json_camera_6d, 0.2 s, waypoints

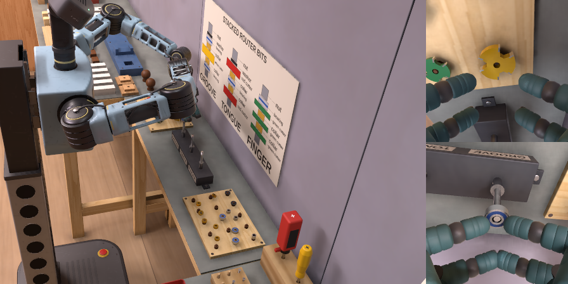R -88 -84 1763, 13 75 64, -46 -53 71, 11, tips 19 -13 109, 19 13 108, -19 5 107, -19 -5 107. L -135 -127 1900, -5 91 42, 98 -4 21, 34, tips 19 26 110, 19 -25 109, -19 -25 109, -19 25 109. Base. Camera 1044, 9 -82 -57
{"right": {"position": [-0.088, -0.084, 1.763], "rotation": [-0.880, 0.389, -0.274, -0.457, -0.530, 0.715], "gripper": 0.011, "thumb": [0.019, -0.013, 0.109], "index": [0.019, 0.013, 0.108], "middle": [-0.019, 0.005, 0.107], "ring": [-0.019, -0.005, 0.107]}, "left": {"position": [-0.135, -0.127, 1.900], "rotation": [-0.205, -0.417, 0.885, 0.977, -0.040, 0.207], "gripper": 0.034, "thumb": [0.019, 0.026, 0.110], "index": [0.019, -0.025, 0.109], "middle": [-0.019, -0.025, 0.109], "ring": [-0.019, 0.025, 0.109]}, "base": [0.000, 0.000, 0.000]}

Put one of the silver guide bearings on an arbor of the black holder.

{"right": {"position": [-0.087, -0.069, 1.768], "rotation": [-0.962, 0.259, -0.089, -0.225, -0.565, 0.793], "gripper": 0.000, "thumb": [0.019, 0.001, 0.098], "index": [0.019, -0.007, 0.092], "middle": [-0.019, -0.010, 0.091], "ring": [-0.019, 0.010, 0.091]}, "left": {"position": [-0.135, -0.127, 1.901], "rotation": [-0.205, -0.418, 0.885, 0.977, -0.039, 0.208], "gripper": 0.034, "thumb": [0.019, 0.026, 0.110], "index": [0.019, -0.025, 0.109], "middle": [-0.019, -0.025, 0.109], "ring": [-0.019, 0.025, 0.109]}, "base": [0.000, 0.000, 0.000]}
